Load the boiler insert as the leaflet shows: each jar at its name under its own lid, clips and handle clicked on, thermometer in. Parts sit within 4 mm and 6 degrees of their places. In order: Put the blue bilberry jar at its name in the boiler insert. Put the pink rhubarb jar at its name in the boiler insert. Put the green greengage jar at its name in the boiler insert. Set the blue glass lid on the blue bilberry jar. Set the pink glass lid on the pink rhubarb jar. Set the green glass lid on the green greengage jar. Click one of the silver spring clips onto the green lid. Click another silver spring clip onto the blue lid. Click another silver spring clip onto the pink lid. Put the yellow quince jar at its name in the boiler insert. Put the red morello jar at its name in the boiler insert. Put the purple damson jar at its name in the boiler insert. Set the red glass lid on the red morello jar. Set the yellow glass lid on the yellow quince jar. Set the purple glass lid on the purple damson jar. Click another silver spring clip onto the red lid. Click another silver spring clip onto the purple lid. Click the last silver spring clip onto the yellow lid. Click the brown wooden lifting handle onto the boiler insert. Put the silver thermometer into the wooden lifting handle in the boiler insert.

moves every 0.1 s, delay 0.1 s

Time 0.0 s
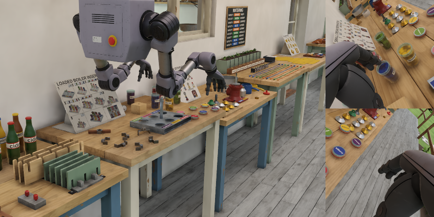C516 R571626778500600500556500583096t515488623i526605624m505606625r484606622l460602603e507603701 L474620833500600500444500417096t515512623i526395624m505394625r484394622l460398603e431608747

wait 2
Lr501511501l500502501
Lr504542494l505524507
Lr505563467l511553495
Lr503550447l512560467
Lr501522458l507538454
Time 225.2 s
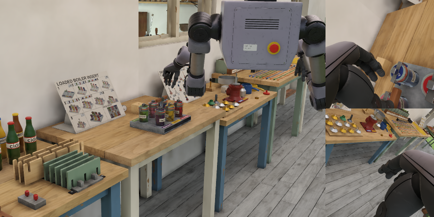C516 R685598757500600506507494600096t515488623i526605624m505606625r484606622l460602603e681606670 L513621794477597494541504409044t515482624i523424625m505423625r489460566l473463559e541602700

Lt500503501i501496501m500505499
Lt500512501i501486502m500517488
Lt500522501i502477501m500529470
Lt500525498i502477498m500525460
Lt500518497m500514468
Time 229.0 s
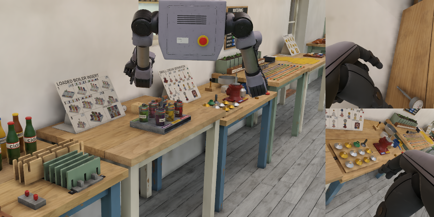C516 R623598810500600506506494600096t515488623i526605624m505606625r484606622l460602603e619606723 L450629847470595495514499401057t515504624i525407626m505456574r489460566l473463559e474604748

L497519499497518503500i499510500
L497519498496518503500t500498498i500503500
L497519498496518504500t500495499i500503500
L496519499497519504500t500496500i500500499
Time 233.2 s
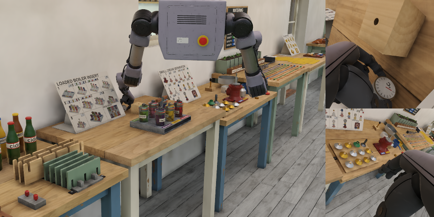C516 R623598810500600506507494600096t515488623i526605624m505606625r484606622l460602603e619606723 L440671846456589515427475437021t513480624i523430626m505456569r489460561l473462556e461601750

L500493500
L501484500499500499500m500500497r500499497l500499498
L505471497495498494500
L509460495491496490500m500500497l500499498
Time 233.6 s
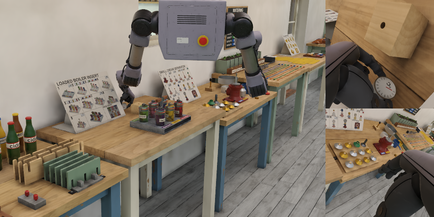C516 R623598810500600506506494600096t515488623i526605624m505606625r484606622l460602603e619606723 L441664845459591512427475436022t514480624i522430626m505456565r488459557l473462553e460601749

L516458491488496487500m500499498r500499499l500499498
L523463487488496487500
L528466484488495487500
L530469483487495486500m500499499r500498499l500499499
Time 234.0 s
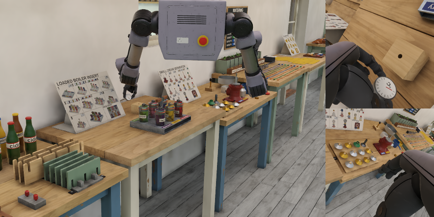C516 R623598810500600506506494600096t515488623i526605624m505606625r484606622l460602603e619606723 L449649840475597496427478436022t514480624i522430626m505455563r488458556l472461552e458600750

L531472482487496486500
L532473480488495486500
L531475478488495486500
L530475477488496486500
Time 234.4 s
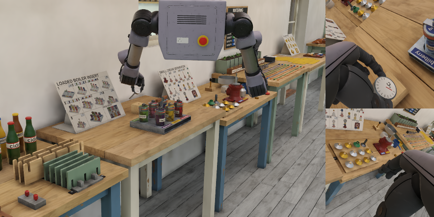C516 R623598810500600506506494600096t515488623i526605624m505606625r484606622l460602603e619606723 L463637831495597478427481434022t514480624i522430626m505455562r488457555l472460551e458600750

L529475476487496487500
L528475475487495487500
L527475473487495486500
L524476471488495486500
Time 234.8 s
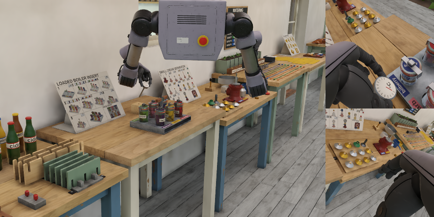C516 R623598810500600506506494600096t515488623i526605624m505606625r484606622l460602603e619606723 L478625818518590460428484432022t514480624i522430626m505455562r488456555l472460551e455602746

L524475469488495486500
L522476469487496486500
L521477468487496486500
L520478467488495486500
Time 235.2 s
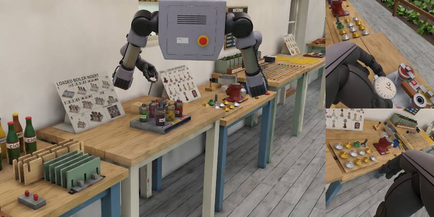C516 R623598810500600506506494600096t515488623i526605624m505606625r484606622l460602603e619606723 L487615806535578448429485431022t514480624i522430626m505455562r488456555l472460551e450603740

L521480464488495485500
L521484464488495486500
L517496471489496488500
L512506481492497491500
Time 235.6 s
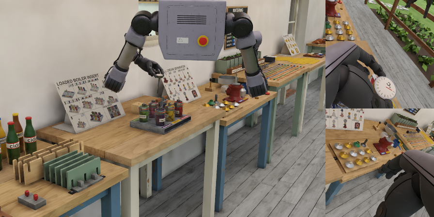C516 R623598810500600506506494600096t515488623i526605624m505606625r484606622l460602603e619606723 L497607790552560440432487428022t514480624i522430626m505455562r488456555l472460551e441604729

L506506491495498495500
hold
Lt505477494i498523492
hold
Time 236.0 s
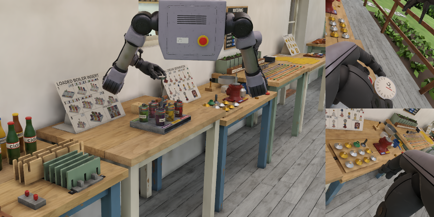C516 R623598810500600506507494600096t515488623i526605624m505606625r484606622l460602603e619606723 L499609787557553437433487427022t514480624i522430626m505455562r488456555l472460551e440605723

L500501500
L500503501499500500500
L500506501498500500500
L500510501
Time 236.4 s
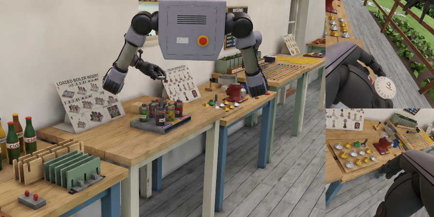C516 R623598810500600506506494600096t515488623i526605624m505606625r484606622l460602603e619606723 L499610787557552437433486427022t514480624i522430626m505455562r488456555l472460551e440605723

L500516500
L500530500
L501543500
L501547500
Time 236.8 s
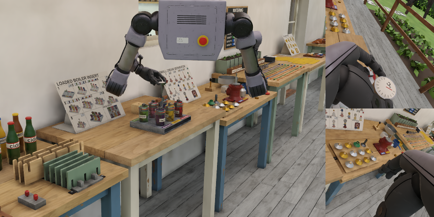C516 R623598810500600506507494600096t515488623i526605624m505606625r484606622l460602603e619606723 L499620787557552436432486428022t515480624i522430626m505455562r488456555l472460551e444607721

L500542500
L500528500
L500516500
L499506500
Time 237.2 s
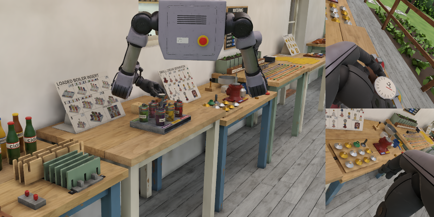C516 R623598810500600506507494600096t515488623i526605624m505606625r484606622l460602603e619606723 L500636787557552436432486428023t515480624i522431626m505455562r488456555l472460551e451610719

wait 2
Lt502488498i499512497
L500500500t499500500i500501500
Lt500501500i500499500
hold
L500499499t500501500i500499500
L500497499
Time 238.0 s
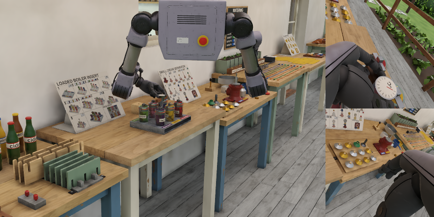C516 R623598810500600506506494600096t515488623i526605624m505606625r484606622l460602603e619606723 L499636787557552436433486428026t516483625i523428626m505455562r488456555l472460551e452610719

L500490500t500504500i500495500m500500501
L498482502t500507500i501490500m500501505r500502504l500501504
L487473511t500509500i501489500m500502507r500503506l501503505
L476467521t500510500i501490500m500502507r500502507l501502506
